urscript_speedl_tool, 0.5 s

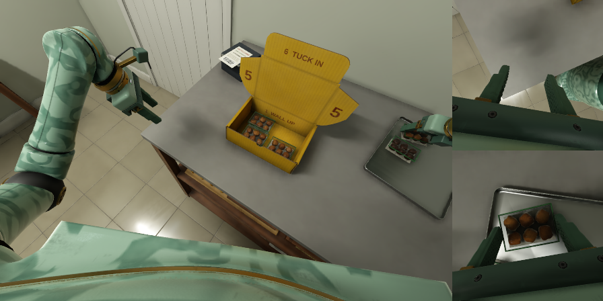R 632 505 346, 19 87 46, 91 1 -41, 80. L -205 408 357, 35 93 13, 34 1 -94, 55. Base. Head 8 61. Camera 535, 0 87 49, 100 0 0

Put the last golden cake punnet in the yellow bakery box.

speedl(in_tool([0.023, 0.003, -0.043, 0.00, 0.00, 0.00]), a=5) # right
rq_move(73) # right
speedl(in_tool([0.000, 0.000, 0.000, 0.00, 0.00, 0.00]), a=5) # left
rq_move(128) # left
set_base([0.000, 0.000, 0.000])
set_head([0.00, 0.00])
